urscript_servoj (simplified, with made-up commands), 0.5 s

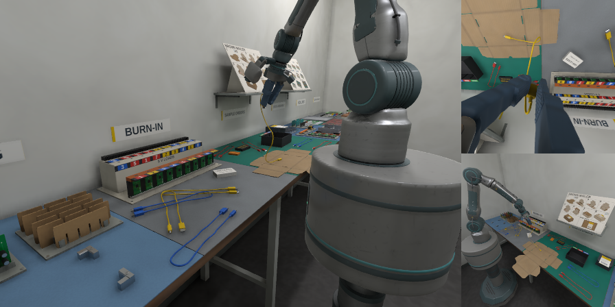R joints 35 11 122 17 26 -31, 465 -265 1102, 37 -10 -92, 31 95 2, 14. Torso joints 244. Base. Camera -16 713 1177, 54 -80 -27, -83 -56 0
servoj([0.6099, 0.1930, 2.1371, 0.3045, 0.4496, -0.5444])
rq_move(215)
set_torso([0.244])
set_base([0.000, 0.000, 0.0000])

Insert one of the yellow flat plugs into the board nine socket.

servoj([0.4276, 0.4937, 1.9733, 0.5068, 0.3560, -0.8414])
rq_move(255)
set_base([0.000, 0.000, 0.0006])
